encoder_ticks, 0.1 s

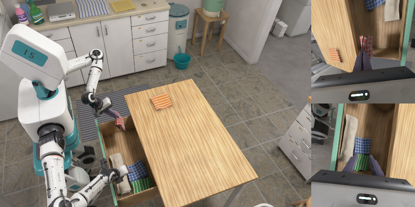R joints 16 93 -58 131 56 -26 -43, 339 -296 781, 38 34 -86, 91 0 41, 47. L joints 89 21 -107 134 49 -93 27, 376 61 875, 52 1 -85, -85 0 -52, 3. Torso joints 346. Base. Camera 290 -924 2077, 23 63 -75, 94 -33 1
2225,3112,1389,3535,2683,1751,1564,47,3056,2286,835,3576,2601,987,2356,3,346,0,0,2048

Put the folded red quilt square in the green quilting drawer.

2224,3111,1389,3534,2683,1752,1563,47,3020,2263,799,3549,2543,995,2374,5,346,0,0,2048
